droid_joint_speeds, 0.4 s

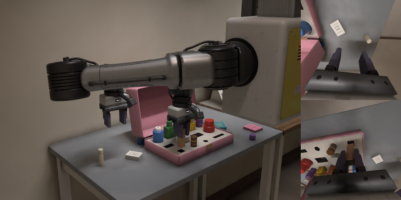R joints 81 -1 -104 113 76 -81 117, 292 103 115, 0 -1 -100, 0 100 -1, 20. L joints 84 58 -97 116 82 -81 50, 457 277 153, 0 0 -100, 15 99 0, 50. Torso joints 331. Base. Camera -498 897 580, 74 -61 -29, -64 -77 -1

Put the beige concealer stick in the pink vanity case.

[0.01, -0.01, -0.04, -0.02, 0.00, 0.06, 0.01, 0.87, 0.00, 0.01, 0.00, 0.00, 0.00, -0.01, 0.00, 0.47, -0.003, 0.000, 0.000, 0.000]
